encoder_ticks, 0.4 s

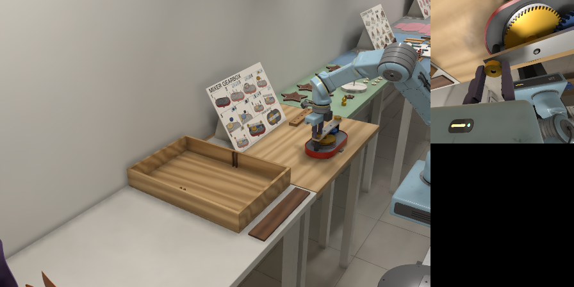R joints -59 40 -63 110 24 68 146, 507 125 957, 0 0 -100, -14 -99 0, 29. Torso joints 488. Base. Camera -121 1568 1702, 56 -70 -46, -79 -61 -4
1381,2505,1334,3296,2325,2821,3705,29,488,0,0,2048

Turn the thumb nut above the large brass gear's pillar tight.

1367,2514,1311,3300,2336,2833,3757,20,488,0,0,2048
